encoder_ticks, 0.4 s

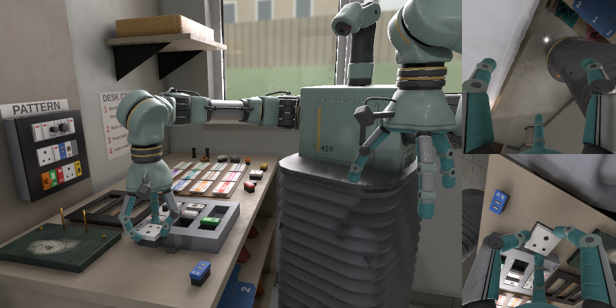R joints 96 30 -91 80 -123 113 -102, 576 -181 99, 0 0 -100, 42 -91 0, 45, tips 0 -24 146, 31 17 146, -28 16 147. L joints 121 51 -92 125 -102 119 -55, 359 222 228, 0 0 -100, 0 -100 0, 142, tips 0 82 147, 71 -41 147, -71 -41 147. Torso joints 244. Base. Camera 860 338 398, -68 -69 -24, -70 71 -3
3136,2393,1017,2960,646,3339,886,45,0,-24,146,31,17,146,-28,16,147,3426,2623,999,3465,889,3404,1422,142,0,82,147,71,-41,147,-71,-41,147,244,0,0,2048

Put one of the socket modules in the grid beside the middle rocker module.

3079,2543,1133,3216,558,3458,1572,30,0,-17,143,19,13,143,-16,11,143,3427,2622,999,3463,890,3405,1420,142,0,82,147,71,-41,147,-71,-41,147,243,0,0,2048
